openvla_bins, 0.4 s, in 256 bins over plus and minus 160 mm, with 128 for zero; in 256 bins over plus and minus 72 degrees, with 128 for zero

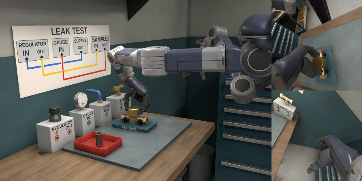R 287 -69 1370, 2 97 22, -64 -16 75, 96, tips 15 -12 123, 21 106 124, 4 106 125, -13 107 122, -28 104 102. L -4 80 1171, -19 95 24, -98 -20 4, 45, tips 14 -15 124, 24 -75 125, 6 -75 125, -10 -43 56, -22 -42 51. Base. Camera 427, -2 -97 -22

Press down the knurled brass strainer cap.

128 128 128 128 128 128 255 128 128 128 128 128 128 128 128 128 128 128 128 128 128 128 127 128 127 129 163 136 84 127 143 131 129 120 130 128 120 130 128 128 128 128 128 128 128 128 128
